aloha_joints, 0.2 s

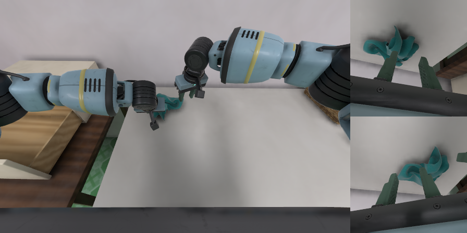R joints 126 18 -101 82 90 -71 40, 606 -49 186, 24 10 -97, -42 91 -1, 41. L joints 120 26 -106 104 57 -74 90, 577 99 129, 51 5 -86, -7 100 2, 41. Torso joints 403. Base. Head 0 50. Camera 192 0 544, 64 0 -77, 0 -100 0
[2.099, 0.456, -1.845, 1.812, 0.999, -1.288, 1.567, 0.37, 2.200, 0.313, -1.771, 1.423, 1.569, -1.241, 0.695, 0.37, 0.403, 0.000, 0.000, 0.000, -0.002, 0.872]

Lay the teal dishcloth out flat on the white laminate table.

[2.054, 0.375, -1.898, 1.849, 0.804, -1.342, 1.766, 0.37, 2.201, 0.314, -1.770, 1.424, 1.569, -1.242, 0.695, 0.37, 0.403, 0.000, 0.000, 0.000, -0.002, 0.872]
